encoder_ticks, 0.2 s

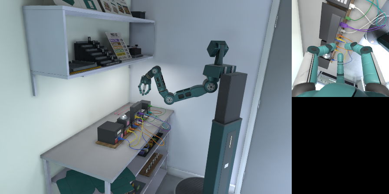R joints -47 61 99 -19 -111 -167, 478 373 1158, 15 11 -98, -92 -34 -18, 28, tips 0 -22 152, 19 11 152, -19 11 153. Torso joints 641. Base. Camera -948 1398 1671, 77 -57 -30, -58 -81 4
1511,2740,3171,1827,790,144,28,0,-22,152,19,11,152,-19,11,153,641,0,0,2048

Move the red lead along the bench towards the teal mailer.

1509,2740,3171,1825,790,144,27,0,-22,152,18,11,152,-19,11,153,641,0,0,1981
